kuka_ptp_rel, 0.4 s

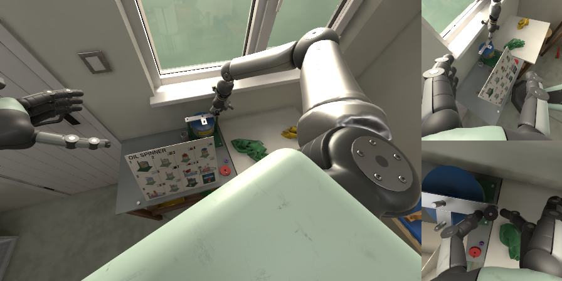R joints 98 52 -128 86 -48 -4 -143, 612 -413 213, 27 -5 -96, -4 -100 4, 31, tips 0 -25 145, 23 97 134, 0 23 147, -23 93 137. L joints 72 61 -38 130 -67 19 173, 456 86 586, 23 -78 -59, -97 -15 -18, 126, tips 0 76 145, 23 -74 147, 0 -74 147, -23 -74 147. Torso joints 844. Base. Camera 114 -39 838, 46 -30 -84, -54 -84 0

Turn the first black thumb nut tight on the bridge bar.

R: PTP_REL {A1 -0.10, A2 0.11, A3 0.18, A4 0.04, A5 -0.07, A6 -0.17, A7 0.60}
R: GRIP(26.7)
R: SET_thumb({thumb_x 0.0, thumb_y 2.8, thumb_z 0.0})
R: SET_index({index_x 0.0, index_y 3.7, index_z -4.4})
R: SET_middle({middle_x 0.0, middle_y -3.0, middle_z 0.1})
R: SET_ring({ring_x 0.0, ring_y 5.0, ring_z -3.8})
L: PTP_REL {A1 0.04, A2 -0.02, A3 0.01, A4 0.05, A5 -0.02, A6 -0.02, A7 0.07}
